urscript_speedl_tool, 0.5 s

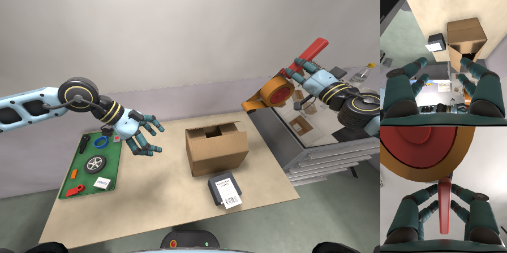R 360 237 462, -23 1 97, -84 -50 -19, 15, tips 18 -14 130, 19 17 131, -19 17 131, -19 -14 131. L -111 367 254, 57 82 1, -3 0 100, 60, tips 19 38 131, 19 -38 131, -19 -38 131, -19 38 131. Base. Head 0 50. Camera 752, 0 76 65, 100 0 0

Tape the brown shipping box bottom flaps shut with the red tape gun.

speedl(in_tool([0.001, 0.002, 0.002, 0.00, 0.00, 0.00]), a=5) # right
rq_move(255) # right
set_thumb([0.000, -0.001, 0.002]) # right
set_index([0.000, 0.000, 0.000]) # right
set_middle([0.000, 0.000, 0.000]) # right
set_ring([0.000, 0.000, 0.000]) # right
speedl(in_tool([0.002, 0.001, -0.001, 0.00, 0.00, 0.00]), a=5) # left
rq_move(119) # left
set_thumb([0.000, 0.000, 0.000]) # left
set_index([0.000, 0.000, 0.000]) # left
set_middle([0.000, 0.000, 0.000]) # left
set_ring([0.000, 0.000, 0.000]) # left
set_base([0.000, 0.000, 0.000])
set_head([0.00, 0.00])
